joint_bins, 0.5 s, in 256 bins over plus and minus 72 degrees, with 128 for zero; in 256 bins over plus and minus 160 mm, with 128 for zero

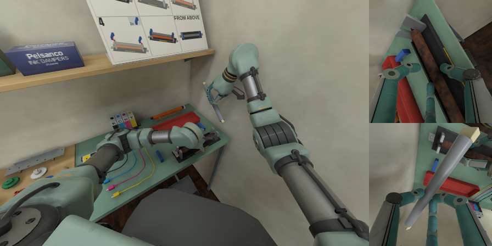R joints 76 -6 -27 62 91 -137 -34, 658 30 227, 26 31 -91, -59 80 10, 15, tips 0 -23 146, 6 10 142, -6 10 141. L joints 59 27 -73 117 67 -113 156, 542 68 36, 60 -8 -80, -62 -68 -39, 47, tips 0 31 147, 28 -16 146, -27 -16 146. Torso joints 337. Base. Head 16 42. Camera 108 23 558, 71 20 -67, 27 -96 0

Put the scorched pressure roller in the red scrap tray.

128 128 128 128 128 128 128 0 128 128 128 128 128 128 128 128 128 128 128 128 127 127 130 126 6 128 114 122 111 137 120 145 137 120 128 128 128 128 128 128
